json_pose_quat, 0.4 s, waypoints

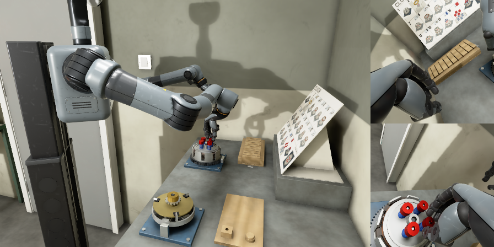R 553 50 123, 1 -1 -100, -20 98 -1, 20, tips 17 29 124, 25 65 125, 6 66 125, -13 40 66. L 625 254 205, 0 1 -100, -86 51 0, 13, tips 17 -32 124, 25 -62 124, 6 -61 124, -13 -40 66. Base. Camera 194 -963 524, 22 93 -30, 97 -23 -1
{"right": {"position": [0.553, 0.050, 0.123], "rotation": [0.002, -0.099, 0.995, -0.005], "gripper": 0.020, "thumb": [0.017, 0.029, 0.124], "index": [0.025, 0.065, 0.125], "middle": [0.006, 0.066, 0.125], "ring": [-0.013, 0.040, 0.066]}, "left": {"position": [0.625, 0.254, 0.205], "rotation": [0.003, -0.495, 0.869, 0.004], "gripper": 0.013, "thumb": [0.017, -0.032, 0.124], "index": [0.025, -0.062, 0.124], "middle": [0.006, -0.061, 0.124], "ring": [-0.013, -0.040, 0.066]}, "base": [0.000, 0.000, 0.000]}

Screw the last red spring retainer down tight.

{"right": {"position": [0.554, 0.053, 0.120], "rotation": [0.000, -0.130, 0.992, -0.003], "gripper": 0.001, "thumb": [0.018, 0.037, 0.122], "index": [0.025, 0.061, 0.124], "middle": [0.006, 0.062, 0.124], "ring": [-0.013, 0.040, 0.064]}, "left": {"position": [0.625, 0.255, 0.204]}}
